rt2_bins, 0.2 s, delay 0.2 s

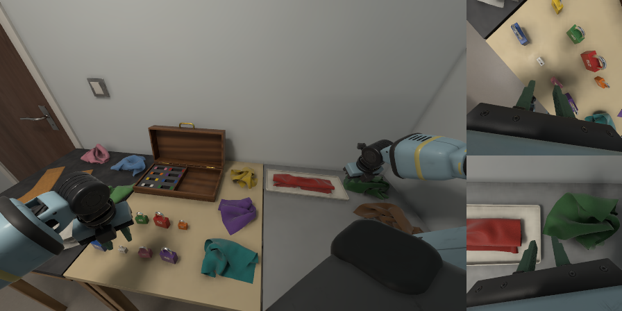R 359 -766 893, 24 -29 -93, -49 -86 14, 30. L 547 88 928, 9 1 -100, 0 -100 -1, 36. Base. Head -31 34. Camera 151 -46 1401, 70 -43 -57, -52 -85 0

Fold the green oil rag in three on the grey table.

0 127 122 121 136 126 108 187 128 128 128 128 128 128 171 128 128 128 128 128
